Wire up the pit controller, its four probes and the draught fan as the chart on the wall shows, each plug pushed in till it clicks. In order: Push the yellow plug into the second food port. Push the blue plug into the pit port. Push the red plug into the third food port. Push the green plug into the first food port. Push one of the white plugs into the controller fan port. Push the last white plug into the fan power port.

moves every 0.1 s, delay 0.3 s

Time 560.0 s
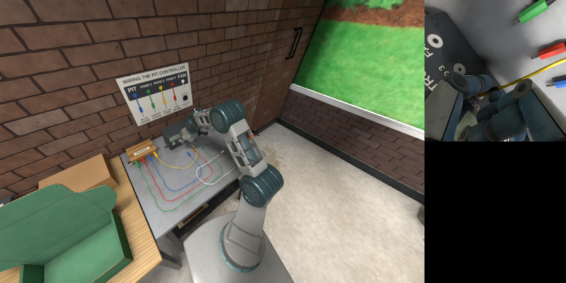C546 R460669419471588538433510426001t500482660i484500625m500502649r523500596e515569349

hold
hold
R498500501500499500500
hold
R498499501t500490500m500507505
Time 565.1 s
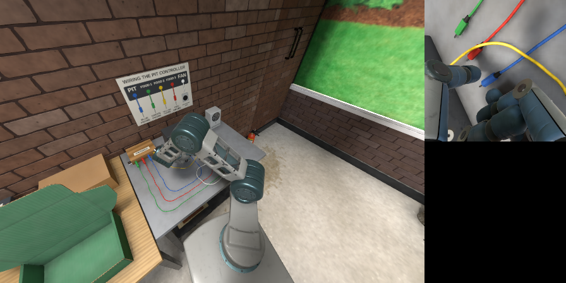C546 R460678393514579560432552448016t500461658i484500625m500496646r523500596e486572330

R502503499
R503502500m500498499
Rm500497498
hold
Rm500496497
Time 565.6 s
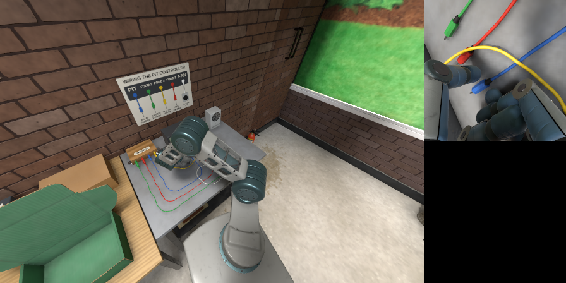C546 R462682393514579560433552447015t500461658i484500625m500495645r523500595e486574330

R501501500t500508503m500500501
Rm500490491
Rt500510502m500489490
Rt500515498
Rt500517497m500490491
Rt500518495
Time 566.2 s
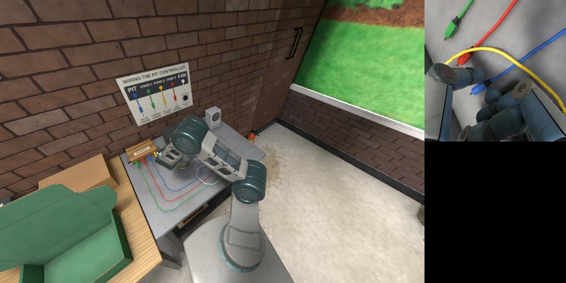C546 R462682393514579560433552447009t500467661i484500624m500495645r523500595e486574330

Rt500520493
Rt500524490
Rt500525488
Rt500525488
hold
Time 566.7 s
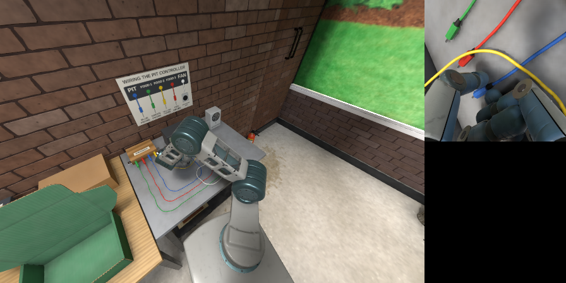C546 R463682393514578560433552448002t500475662i484500624m500495645r523500595e486574330

Rt500525488
hold
hold
R499500499
R498496499
R499490500499499501500
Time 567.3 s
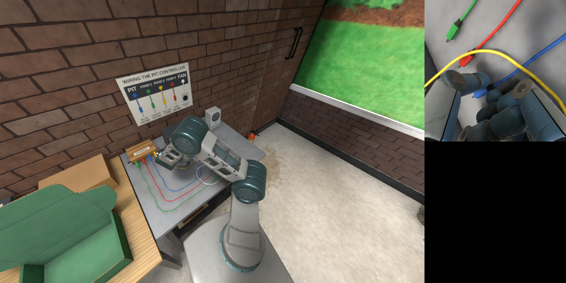C546 R463681393514578561433553448002t500477661i484500625m500497646r523500595e486574330

R499483500498499502500
R499475500495498506500
R496470501491496510500
R493472500487495512500
R488478500486494512500
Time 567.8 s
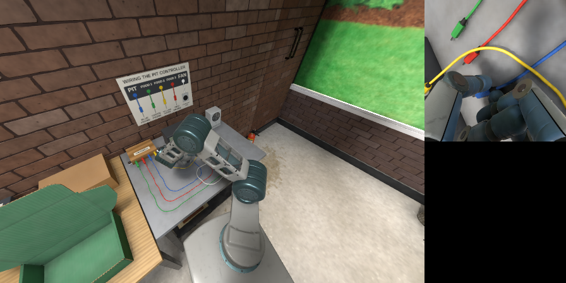C546 R463678392513580559433551446001t500481660i484500625m500501649r523500596e489571329

R481488505486494513500
R477496510487494513500
R478503516489495511500
R480507518491496508500
R485508515495498505500
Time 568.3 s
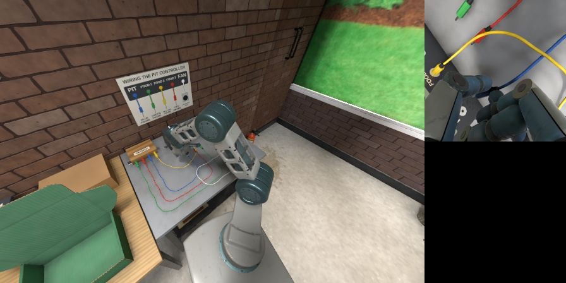C546 R456666393491590542430525433001t500481660i484500625m500501649r523500596e506562332

R490506512
R495503506
hold
hold
hold
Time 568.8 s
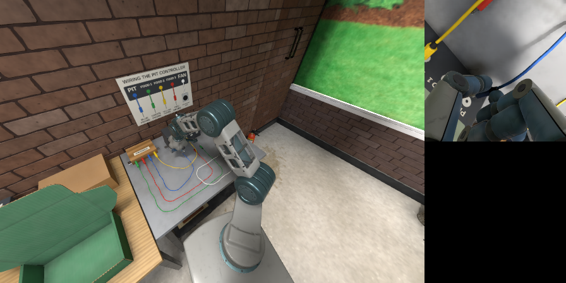C546 R447669399478593530432508427001t500481660i484500625m500501649r523500596e505566341

R499500500500499500500
R497499501
R497498502501499500500
R497498502501498500500
R497498502
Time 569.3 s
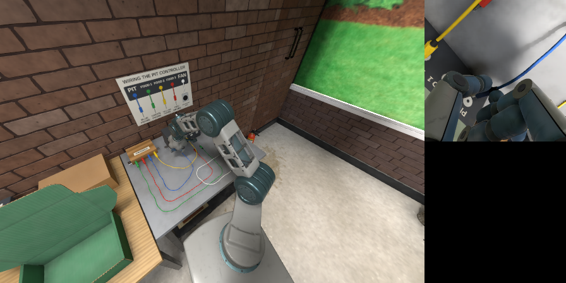C546 R447669400478593530433507426001t500481660i484500625m500501649r523500596e505566342

R497499503
R497500503
R498500503
R498500503
R498500503
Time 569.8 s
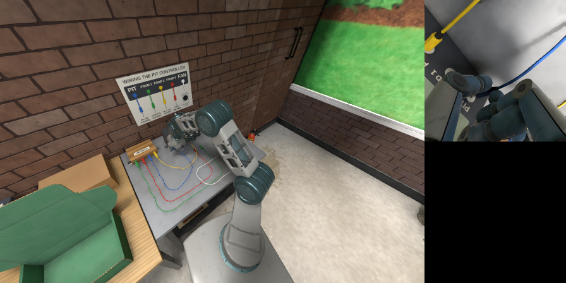C546 R445668402477593530434508425001t500481660i484500625m500501649r523500596e504567343

R498500503
R497499503
R496499504
R496500504
R496500505
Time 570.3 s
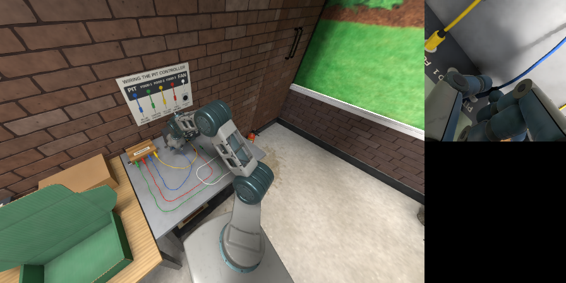C546 R444668403478593530434508425001t500481660i484500625m500501649r523500596e503568343

R496500504
R500500500500500500500
hold
hold
hold
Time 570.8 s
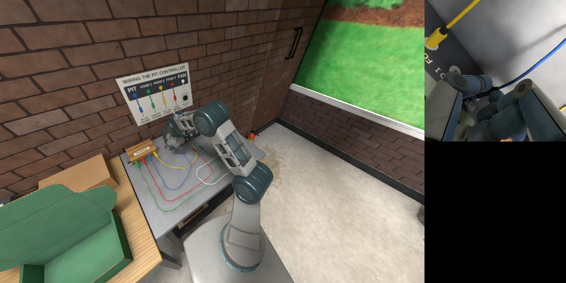C546 R443668404478593530434508425001t500481660i484500625m500501649r523500596e502568344

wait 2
R500500500501500501500
R500500500504500504500
R500500500508500507500
R499499501507499505500
R497499502
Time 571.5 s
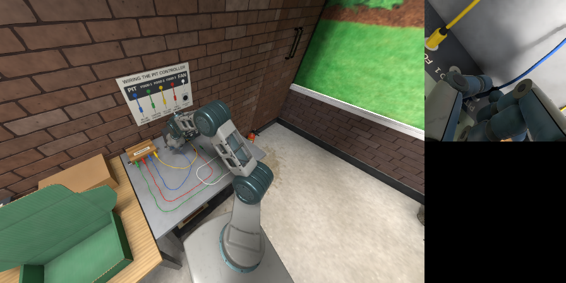C546 R443669404476592532434508426001t500481660i484500625m500502649r523500596e503568343

R496499504501500501500
R496499505
R495499505t500507497
R494499506t500511495
R494499507t500516493
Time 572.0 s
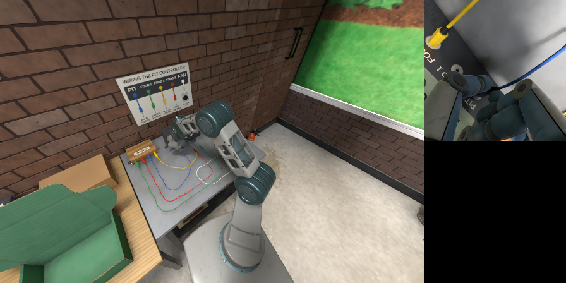C546 R443669404471588537433510426001t500481660i484500625m500501649r523500596e504567342

R494498508t500522489
R493498509t500524487
R494499508t500524487
R493498508
hold
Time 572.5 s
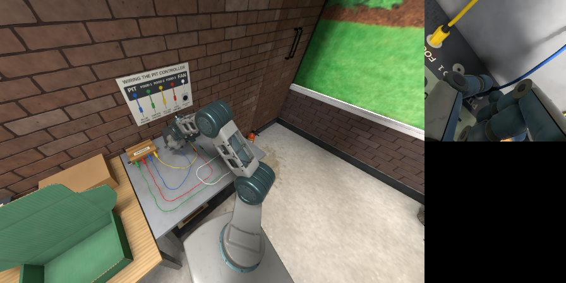C546 R442669405472588537433510426001t500481660i484500625m500502649r523500596e504568343

R499501501500500500500
hold
hold
hold
hold
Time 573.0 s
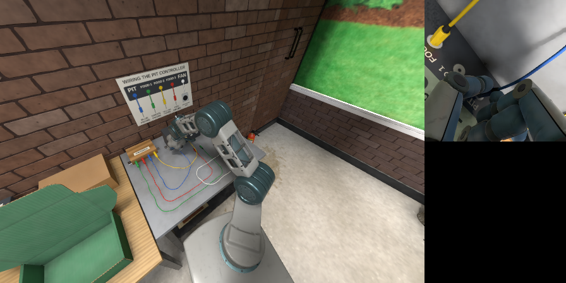C546 R443669405472589537433510426001t500483659i484500625m500503649r523500596e504568343

hold
Rt500496500m500496499
Rt500491498m500509506
Rt500491498m500511507
Rt500491497m500514507
Rt500488499m500514506
Rt500485501m500503503
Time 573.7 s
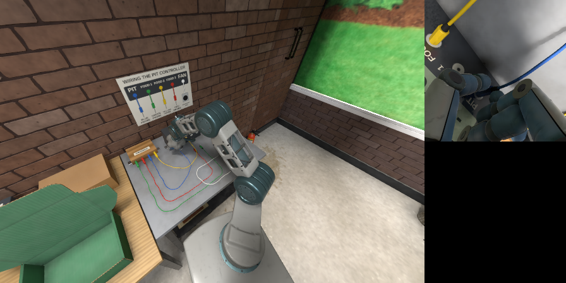C546 R442669405472589537433510426009t500477658i484500625m500505651r523500596e504568343

Rt500491502m500495501
Rt500497501m500493500
Rm500494499
hold
hold
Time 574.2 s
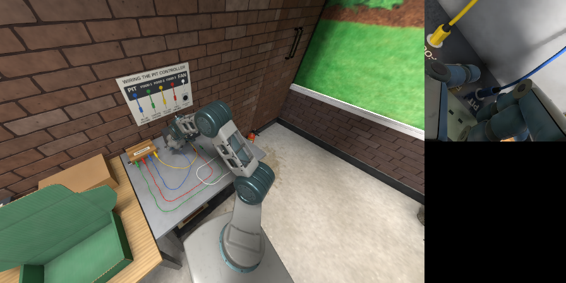C546 R442669405472589537433510426035t500460658i484500625m500514658r523500596e504568343

R502492495t500501500
R506484489500500499500
R517480485503502496500
R528483485505505492500
R534490490507507489500
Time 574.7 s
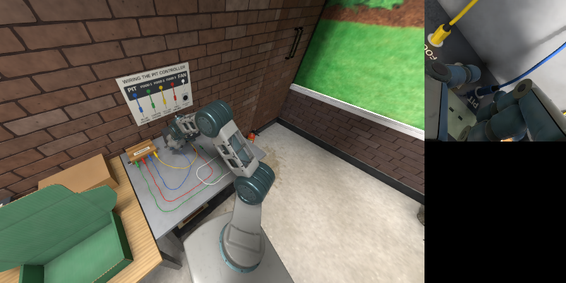C546 R443667404472589537433510426030t500461658i484500625m500510657r523500596e504567342

R535497496508508487500
R534504500509508485500
R533508501509508485500
R529515500509508486500
R525521500508507488500
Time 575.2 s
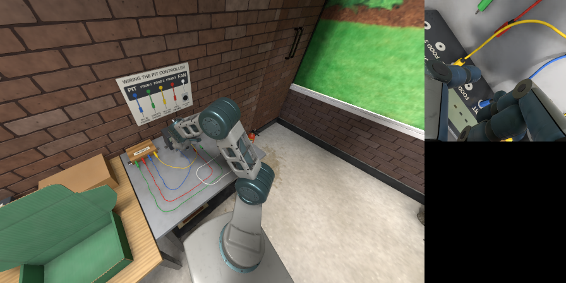C546 R460662399494586550430532436030t500461658i484500625m500510657r523500596e507560332

R515523500506505491500
R507520500503503494500
R502512500
R500504500501500499500
hold
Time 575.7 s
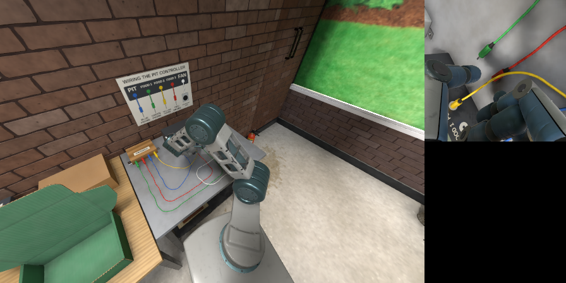C546 R471670399513580559431550448030t500461658i484500625m500510657r523500596e498565332

hold
hold
Rm500490494
hold
Rm500491495
Rm500494496
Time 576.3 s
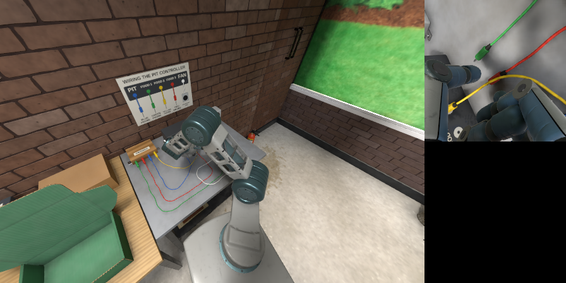C546 R471672400515579560432552449030t500461658i484500625m500510657r523500596e495567332

Rm500496496
hold
Rm500498497
Rm500497496
hold
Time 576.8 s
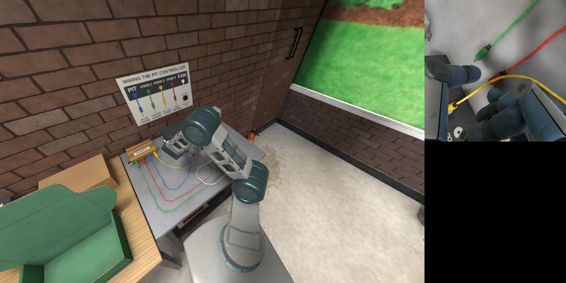C546 R471672400515579560432552449018t500461658i484500625m500498650r523500596e495567333

hold
R506500507
R512501514
R515502519
R513504518500499501500
R509509513
R505514507
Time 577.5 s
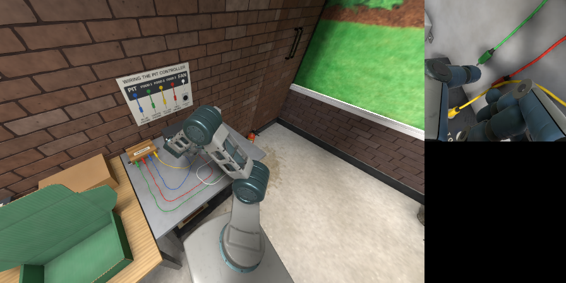C546 R474672402515579560432552449016t500461658i484500625m500496647r523500596e496567334

R496513497500499500500e495510501
R488509489
R485504484
R485504483
R491506487
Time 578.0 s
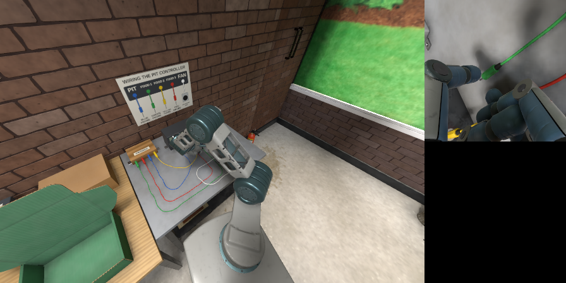C546 R477677407514579560432551448016t500461658i484500625m500496646r523500596e497570338

R499509491
R503509496
R502507499
R501504500
hold
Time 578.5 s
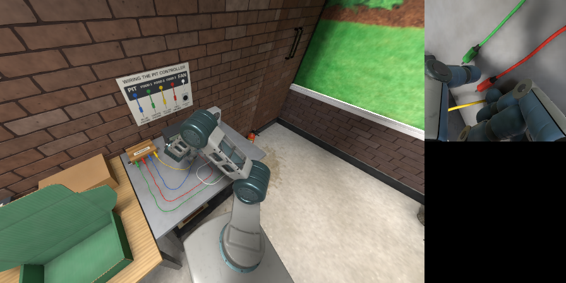C546 R472681400514579560432551448016t500461658i484500625m500496646r523500596e492572335

hold
Rt500508503m500491492
hold
Rt500510502m500491492
Rt500515499m500492492
Rt500516497
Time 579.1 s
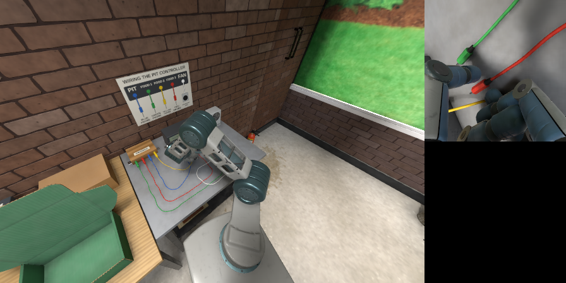C546 R472682400513579560432551448013t500463659i484500624m500495645r523500595e492573335

Rt500518495m500490491
Rt500521492m500489490
Rt500524490
R500503499t500525488
Rt500525488
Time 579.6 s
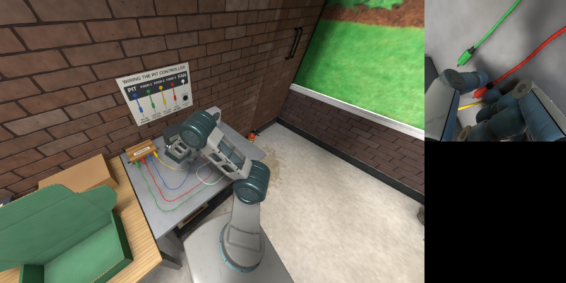C546 R472682401514579560432552448002t500474662i484500624m500495644r523500595e491573335

hold
Rt500525488
hold
R500502499
R500498499
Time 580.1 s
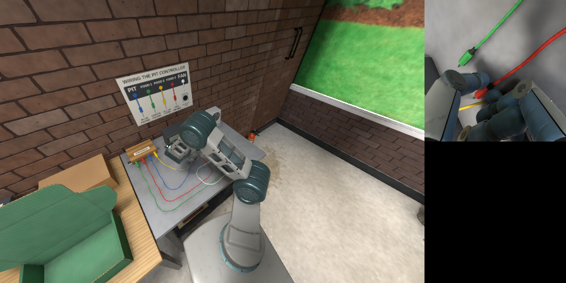C546 R472681401514578561432552448001t500476661i484500625m500496645r523500595e491573335

R500493500
R501486501499500501500
R503478504496499504500
R505471507492497508500
R509470512488495511500
R513475518487494512500
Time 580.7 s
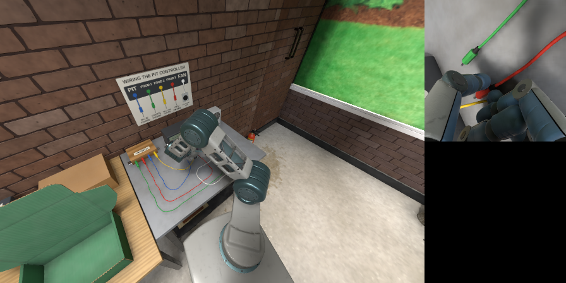C546 R472679400513579560432551447002t500478661i484500625m500499647r523500596e494570334

R513484525486494513500
R510494531486494514500
R504501533488494512500
R497506531491495509500
R492507524494497506500
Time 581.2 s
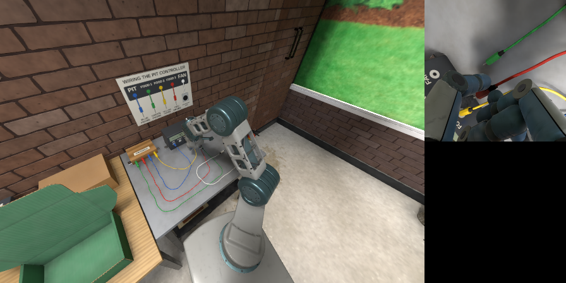C546 R476666407494590544430527434002t500479660i484500625m500500647r523500596e516561338

R491507516
R494505509
R497502504
hold
hold
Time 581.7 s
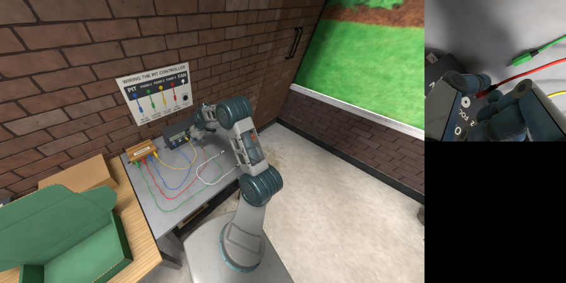C546 R475669420479593529432508427002t500479660i484500625m500500647r523500596e520567351

hold
hold
R499499501500501501500
R497499501501503501500
R496498501501504500500
R495498501501504500500
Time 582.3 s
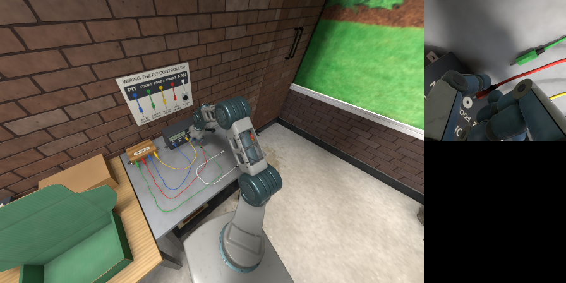C546 R474669421479593530432508427002t500479660i484500625m500500647r523500596e520568352

R495498501501504500500
R496499501501504500500
R497499502
R498500503500501500500
R498500503
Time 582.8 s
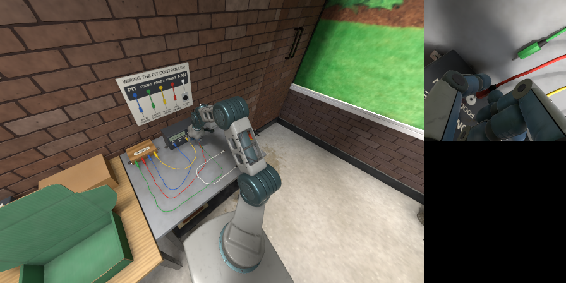C546 R472669422480592532427508432002t500479660i484500625m500500647r523500596e518568351

R497500502
R497500502
R498500503
R498499504
R497499504
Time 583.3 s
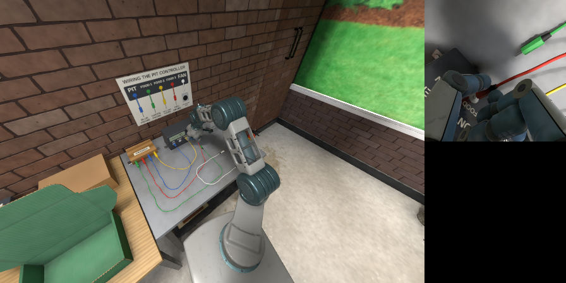C546 R471668423481592533426508434002t500479660i484500625m500500647r523500596e516568352

R497500505
R496500505
R496500504
R500500500500500500500
hold
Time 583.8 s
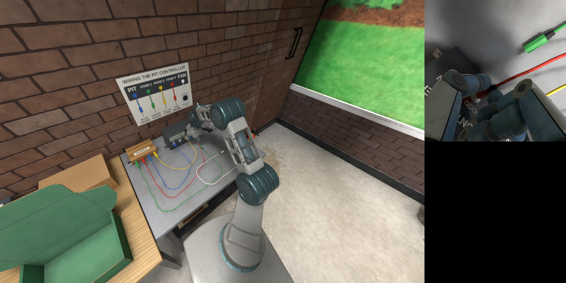C546 R470668425481592533426508434002t500479660i484500625m500500647r523500596e515569353

hold
hold
hold
hold
R500499500501500500500
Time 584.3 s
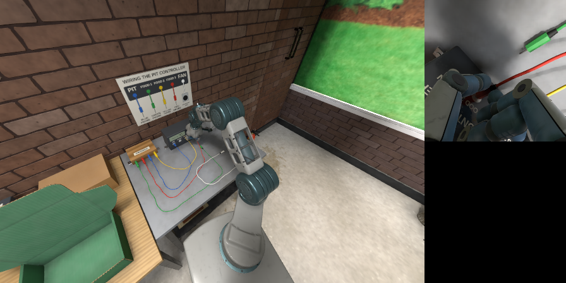C546 R470669425481593533426508434002t500479660i484500625m500500647r523500596e515569353

R500499500504500503500
R499499500508500506500
R499499501507500506500
R497499502
R496500503
R496499505
R495499506
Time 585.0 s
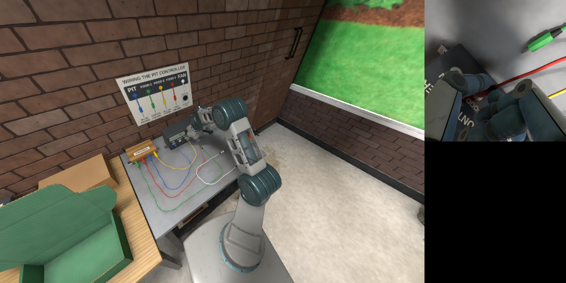C546 R469668425475588540425509435002t500479660i484500625m500500647r523500596e518568351

R494499506
R493499506t500510496
R493499507t500516493
R493499508t500522489
R493499508t500525487
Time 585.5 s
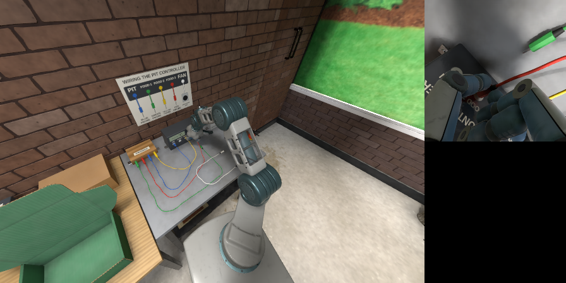C546 R469669426476589540425509435002t500479660i484500625m500500647r523500596e517569351

hold
R493499506t500524487
R492499507
R492499507
R492499506
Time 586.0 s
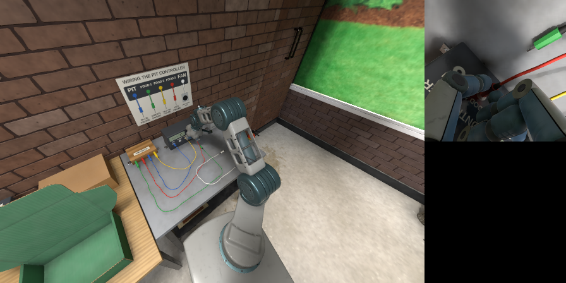C546 R468669427476589540424509435002t500481659i484500625m500501648r523500596e516569352

Rt500509497m500489492r501500505
R491499507t500513496
Rt500517494
R499501501500500500500t500520491r500500507
R498501500500499500500t500523488r499500508
